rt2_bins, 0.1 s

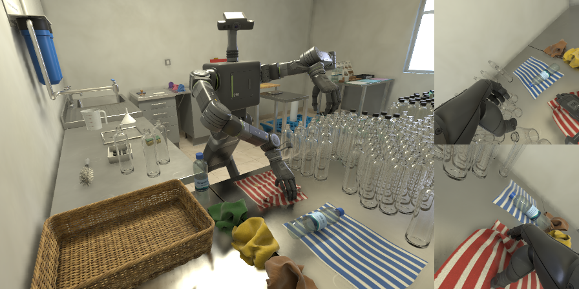R 464 -86 14, 1 0 -100, 99 -17 1, 96, tips 15 -9 124, 21 106 124, 4 106 125, -12 107 122, -28 105 102. L 503 52 363, 1 0 -100, -98 22 -1, 46, tips 15 -17 124, 21 -77 125, 4 -77 125, -13 -77 122, -28 -79 109. Base. Camera 1023 -813 604, -77 52 -38, 57 82 -4

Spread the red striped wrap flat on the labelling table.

0 131 128 129 127 131 128 0 129 127 128 128 128 128 128 128 128 128 128 128 128 128 128 128 128 128 128 128 128 133 128 128 128 128 128 128 128 128 128 128 128 128 128 128 128 128 128 128
